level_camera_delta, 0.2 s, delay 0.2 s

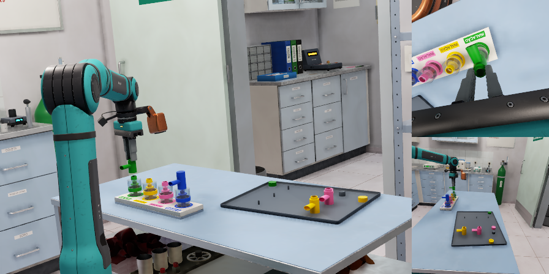R -281 377 1886, 0 100 0, -61 0 79, 19. Camera 530, -1 17 98, 100 8 0

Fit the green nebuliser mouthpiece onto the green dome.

R501507499500500500495
